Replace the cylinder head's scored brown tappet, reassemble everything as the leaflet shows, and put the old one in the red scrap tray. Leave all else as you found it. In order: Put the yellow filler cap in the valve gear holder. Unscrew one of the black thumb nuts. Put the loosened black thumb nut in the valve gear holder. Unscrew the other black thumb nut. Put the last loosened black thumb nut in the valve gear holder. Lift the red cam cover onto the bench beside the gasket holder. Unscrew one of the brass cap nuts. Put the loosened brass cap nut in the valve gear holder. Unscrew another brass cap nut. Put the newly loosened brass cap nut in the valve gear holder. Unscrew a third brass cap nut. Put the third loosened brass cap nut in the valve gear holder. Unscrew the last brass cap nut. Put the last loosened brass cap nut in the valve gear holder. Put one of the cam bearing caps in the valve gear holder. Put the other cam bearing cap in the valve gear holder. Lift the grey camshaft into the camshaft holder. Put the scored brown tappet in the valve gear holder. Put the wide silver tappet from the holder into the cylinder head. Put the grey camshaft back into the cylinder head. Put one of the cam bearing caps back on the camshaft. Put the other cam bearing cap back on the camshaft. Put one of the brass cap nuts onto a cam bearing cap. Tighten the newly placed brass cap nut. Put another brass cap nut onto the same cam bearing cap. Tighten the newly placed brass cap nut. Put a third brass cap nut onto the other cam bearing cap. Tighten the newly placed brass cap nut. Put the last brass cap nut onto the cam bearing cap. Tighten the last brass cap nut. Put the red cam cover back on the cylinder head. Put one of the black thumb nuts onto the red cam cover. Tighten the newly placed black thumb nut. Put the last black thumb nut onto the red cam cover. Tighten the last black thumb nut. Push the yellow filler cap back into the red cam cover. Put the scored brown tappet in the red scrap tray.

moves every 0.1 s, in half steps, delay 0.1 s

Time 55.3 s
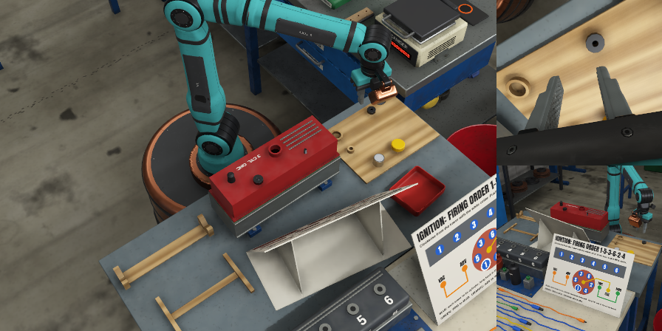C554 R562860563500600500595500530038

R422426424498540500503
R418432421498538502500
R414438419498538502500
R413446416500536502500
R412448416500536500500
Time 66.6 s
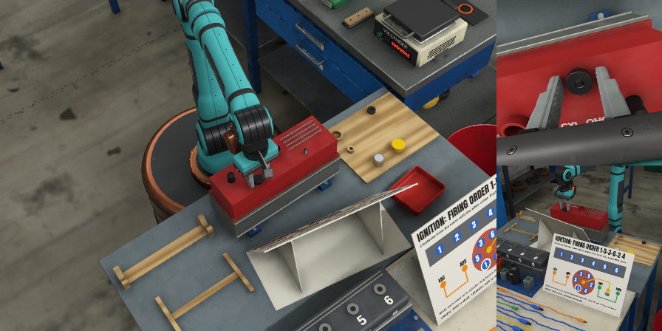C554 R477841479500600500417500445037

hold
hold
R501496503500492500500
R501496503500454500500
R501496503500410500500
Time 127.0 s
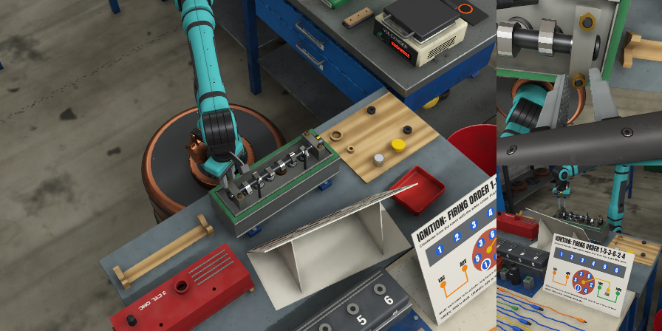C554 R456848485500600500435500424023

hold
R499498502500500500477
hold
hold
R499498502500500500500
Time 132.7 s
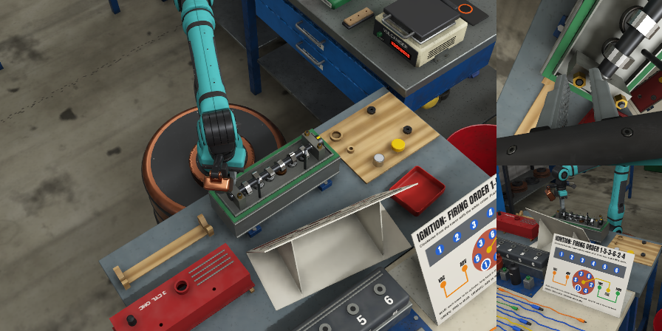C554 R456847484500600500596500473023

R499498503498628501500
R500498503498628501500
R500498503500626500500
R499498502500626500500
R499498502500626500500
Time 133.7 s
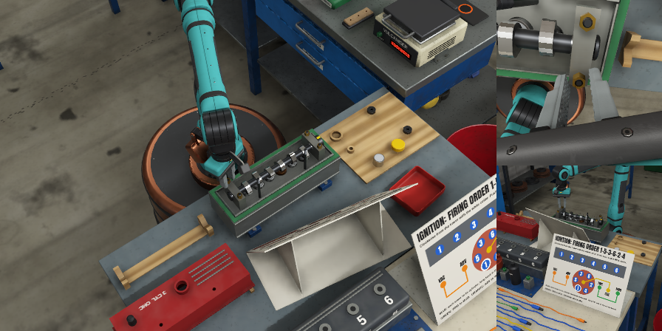C554 R456848485500600500429499429023

hold
R499498502501500498477
hold
R499498502500500500500
hold
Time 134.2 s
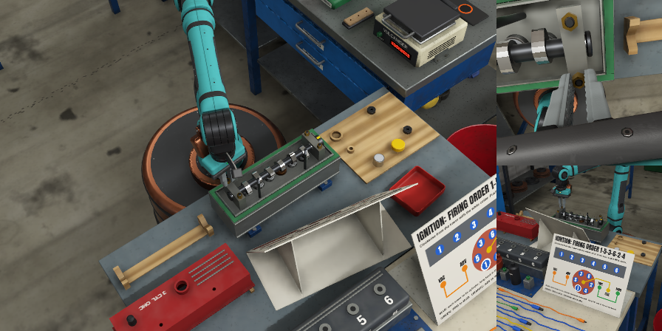C554 R456848485500600500423500436012

R499498502500492500500
R499498502500456500500
R499498502500414500500
R499496501500384500500
R498496501500374500500
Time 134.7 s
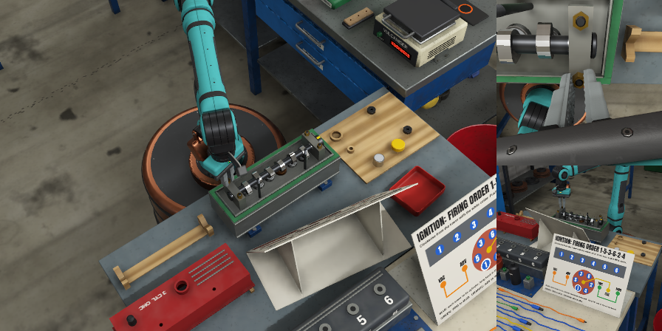C554 R456848485500600500441500420012

R498496501500372500500
R500496502500374500500
R500496502498374500500
R500496502498374500500
R499496502500372500500
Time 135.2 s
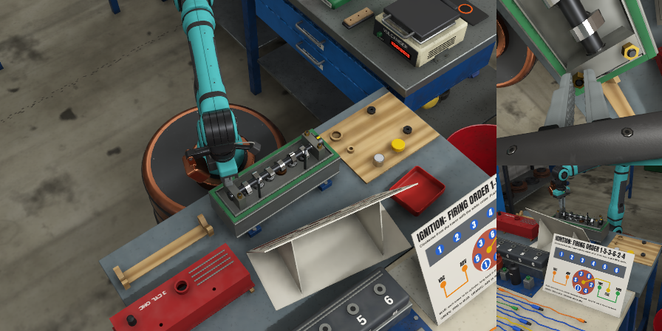C554 R456847485500600500535500407012

R499496502500372500500
R499496501500372500500
R498496501500374500500
R499496503500374500500
R498496502500374498500
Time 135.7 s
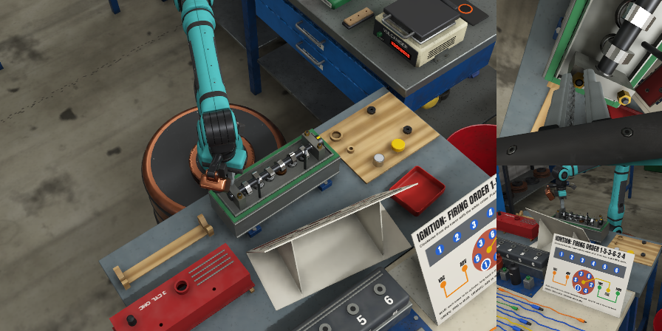C554 R456847485499600500598501480012

R498496502500374498500
R500496502500374500500
R499496502500372500500
R499494502500372500500
R499494501500372500500
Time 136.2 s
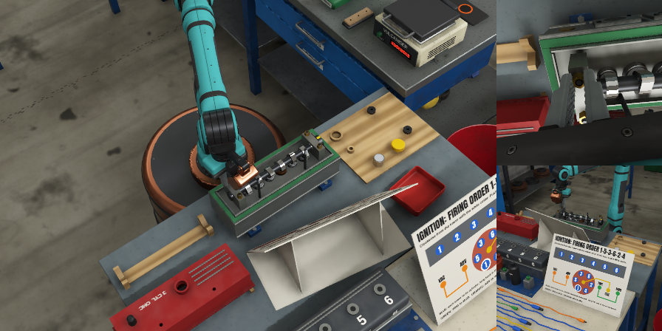C554 R456847485500600500569500572012

R498494501500374500500
R498494501500374500500
R498494502500374500500
R498494502500374500500
R498494501500374500500
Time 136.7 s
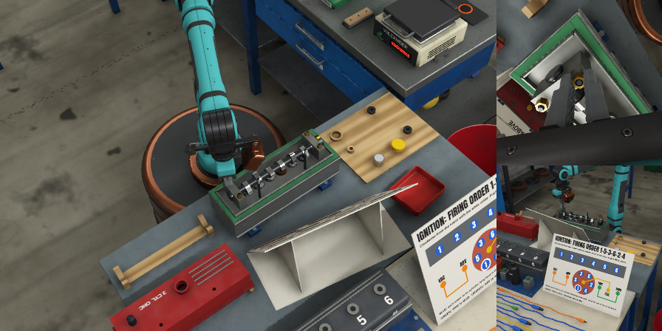C554 R456847485500600500476500597012

R499494502500372500500
R499494502500380500500
R499494501500418500500
R498494501500460500500
hold
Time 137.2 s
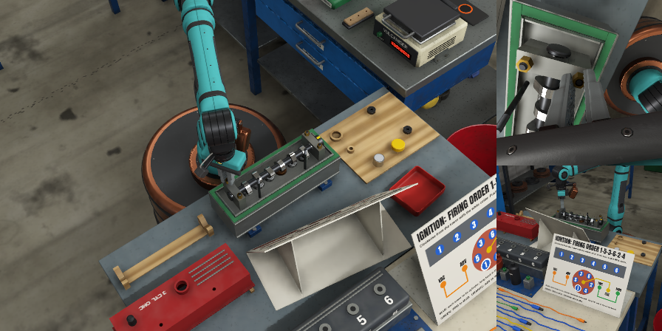C554 R456847485500600500408500539012

hold
hold
R498496501500502500515
R498498501500508500511
R498498501500546500500
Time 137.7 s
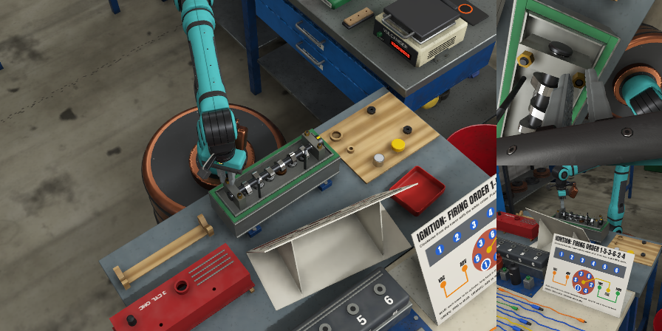C554 R456847485500600500407500536027

R501500502498588501500
R501498502498618501500
R499498503500626500500
R500498503500626500506
R499498502500626500500
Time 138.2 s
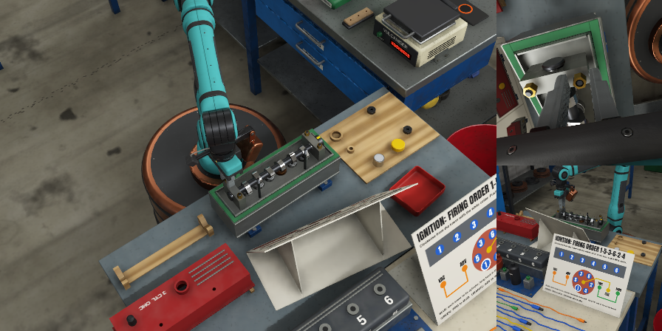C554 R456847484500600500455500589023

R499498502500626500500
R500498502498626500500
R500498502498628500500
R501498504498628500500
R499498503500628500500
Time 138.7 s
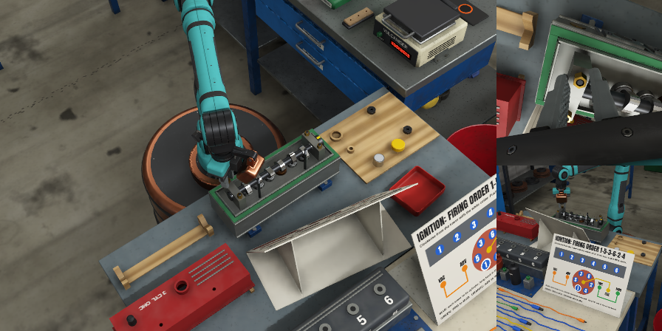C554 R456847484500600500560500580023

R500498503499626498500
R499498501499626499500
R501498503500626500500
R499498502500626500500
R500498502500626500500
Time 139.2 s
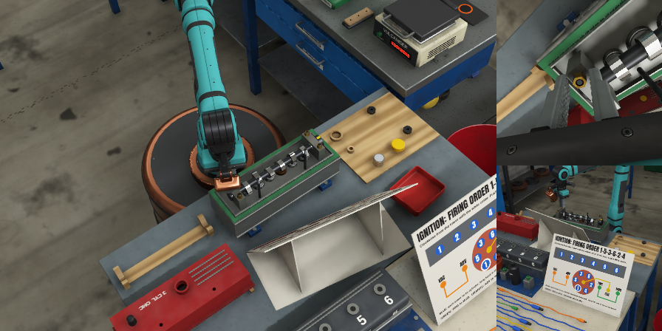C554 R456847485500600500600500503023

R498496502500628500500
R499496502500628500500
R499498503501626502500
R500498503500626503500
R500498503499626502500
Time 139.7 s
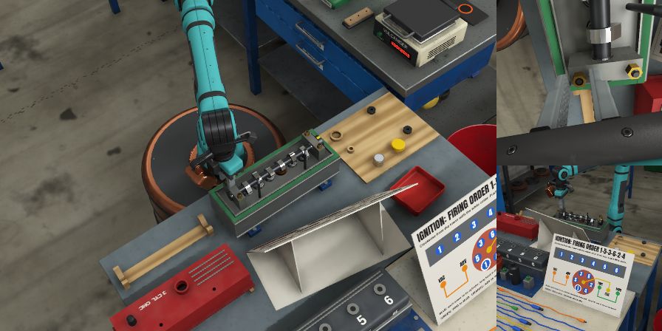C554 R456847485500600500547500412023

R501498503500626500500
R499498502500626500500
R500498502500628500500
R500498502500628500500
R501498502500620500500
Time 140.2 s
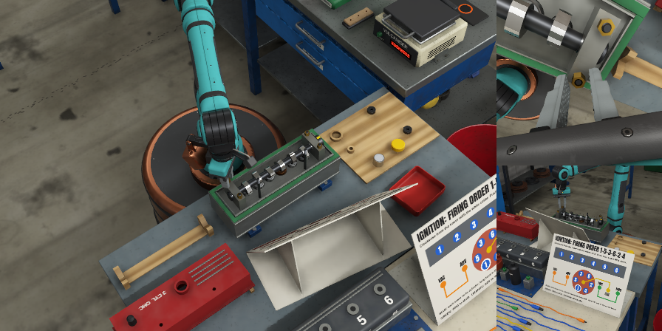C554 R456847485500600500460500409023

R501498502500582500500
R498498501500540500500
hold
R499498502500500500477
hold
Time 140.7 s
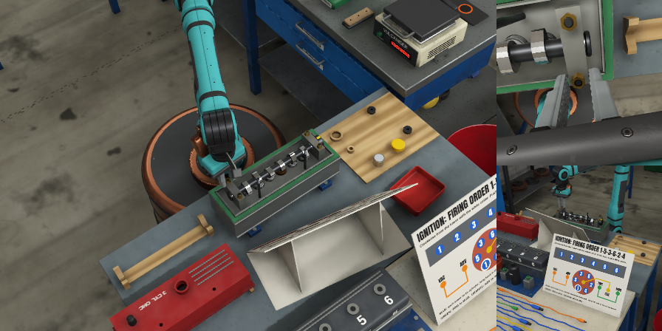C554 R456847484500600500423500437022

hold
hold
R499498502500492500500
R499498502500456500500
R499496502500416500500
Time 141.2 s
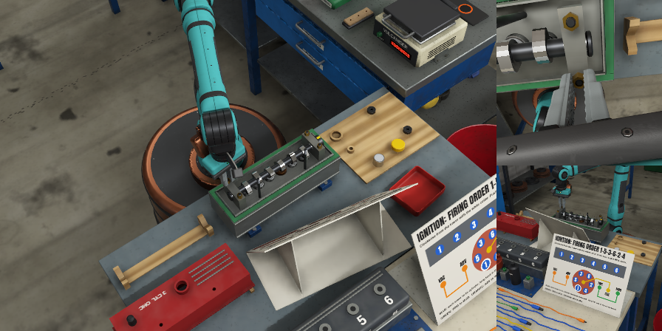C554 R456847485500600500428500430012

R499496501500388500500
R498496501500378500500
R498496501500376500500
R499496502500376500500
R498496502500378500500
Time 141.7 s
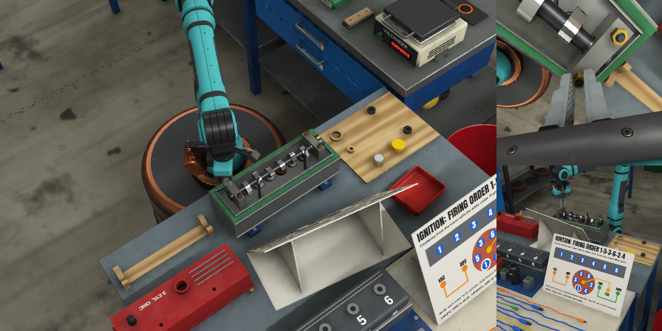C554 R456847485500600500504500400012

R500496502500378500500
R499496502500376500500
R499496502500376500500
R499496502498376499500
R498496501499376498500
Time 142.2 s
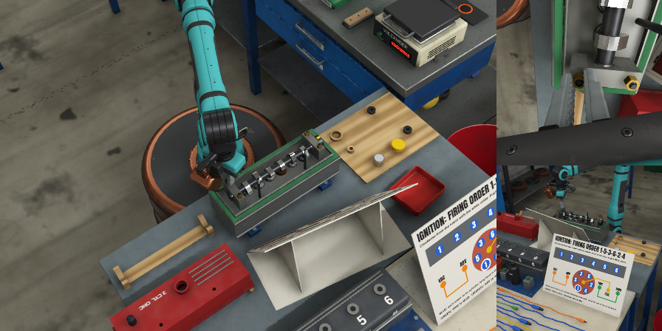C554 R456847485500600500590500456012

R498496501500376500500
R499496502500378500500
R498496502500378500500
R500494502500378500500
R499494502500376500500
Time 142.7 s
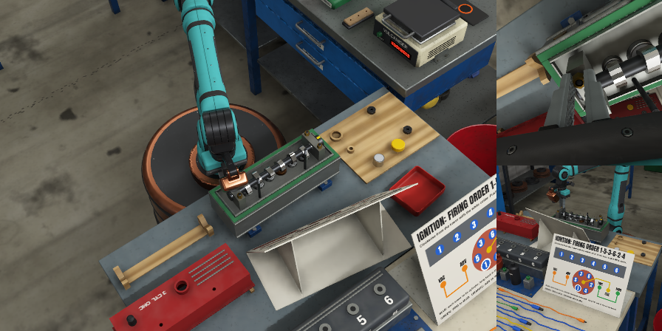C554 R456847485500600500587500550012

R499494502500376500500
R499494502500376500500
R498494501500376500500
R498494501500376500500
R499494502500376500500
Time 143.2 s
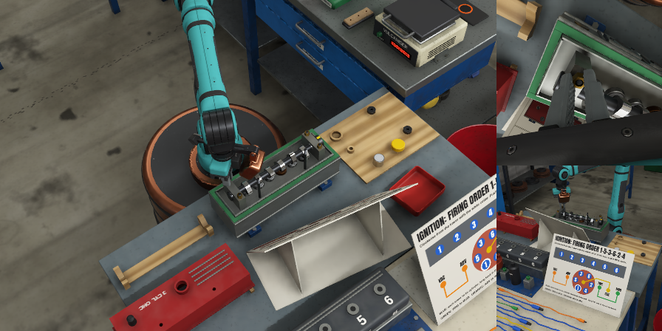C554 R456847485500600500516500599012

R498494502500378500500
R500494502500384500500
R499496502502420501500
hold
hold
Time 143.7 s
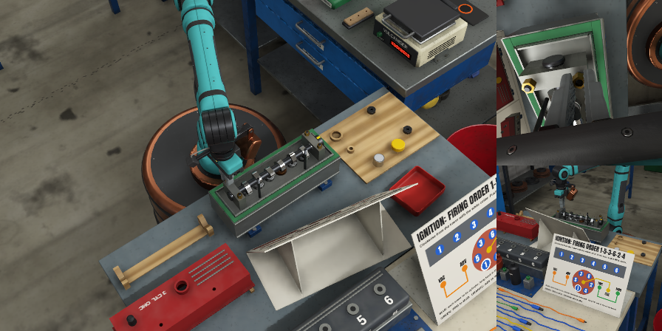C554 R456847485500600500438500579012

hold
hold
R499482502
R500464503498502499500
R508454506498514499500
R519458515500526500500
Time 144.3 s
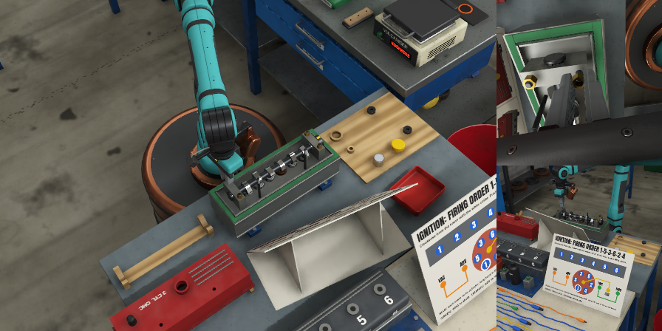C554 R456844484500600500438500578012

R540462530500536500500
R560468543500542500500
R582474558500542500500
R596482567500542500500
R606490573501538498500
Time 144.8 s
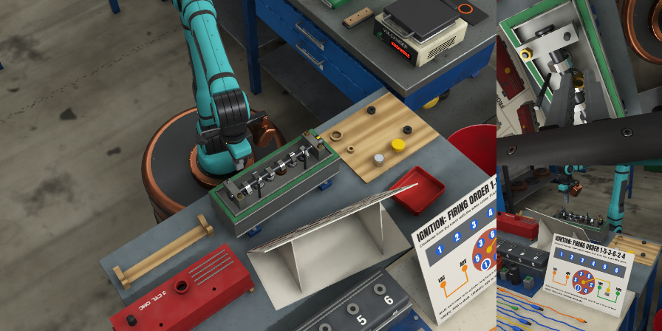C554 R466836491499600500461500592012

R609494576501536498500
R607500578501532498500
R608504575500530498500
R607506575500530498500
R608508576500528498500
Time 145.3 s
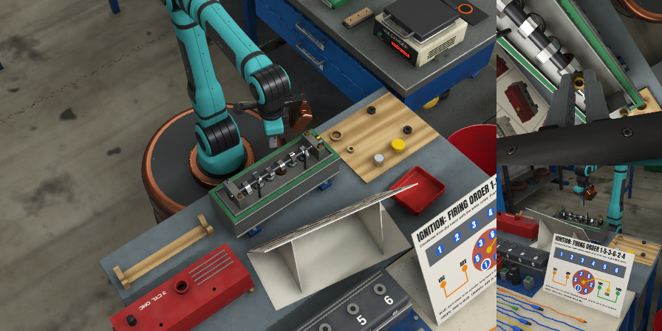C554 R490835508499600500488500599012

R607512576500528498500
R608514575500526498500
R607518574502526498500
R607520576502526498500
R606522576502526498500
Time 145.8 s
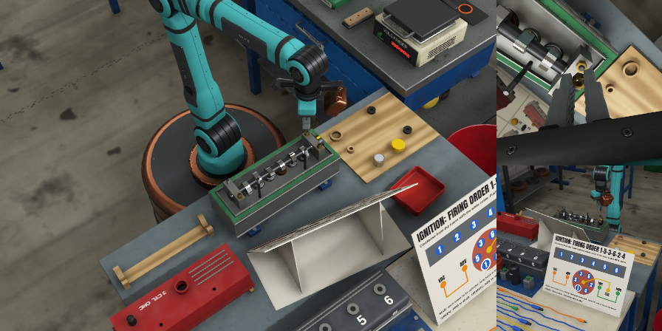C554 R515838524499600499510501600012

R605522574502526498500
R605524574502526498500
R607528572502526498500
R605532573499526498500
R605534573499528498500
